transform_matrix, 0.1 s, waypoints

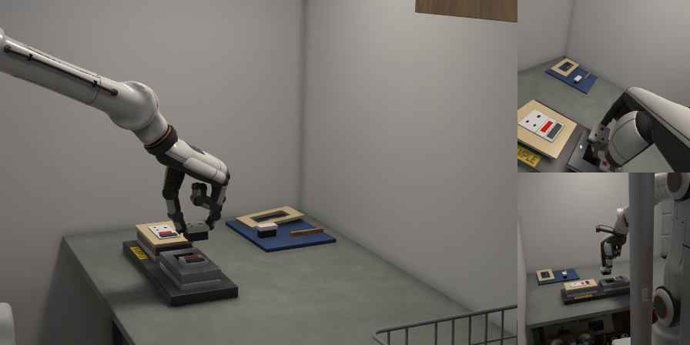R 546 125 982, 0 14 -99, 100 9 1, 22, tips 21 36 177, 21 95 178, 10 63 89, -15 60 80, -31 60 72. Camera 165 -1480 1485, 29 93 -24, 95 -30 1
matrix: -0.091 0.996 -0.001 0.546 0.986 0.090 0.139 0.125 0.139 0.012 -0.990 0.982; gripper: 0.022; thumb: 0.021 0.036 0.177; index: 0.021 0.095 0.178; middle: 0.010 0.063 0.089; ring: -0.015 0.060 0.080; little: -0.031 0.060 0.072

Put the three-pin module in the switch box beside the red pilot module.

matrix: -0.094 0.995 -0.018 0.522 0.986 0.096 0.133 0.109 0.134 -0.005 -0.991 0.966; gripper: 0.007; thumb: 0.024 0.066 0.168; index: 0.026 0.066 0.169; middle: 0.010 0.063 0.090; ring: -0.015 0.061 0.080; little: -0.030 0.059 0.074
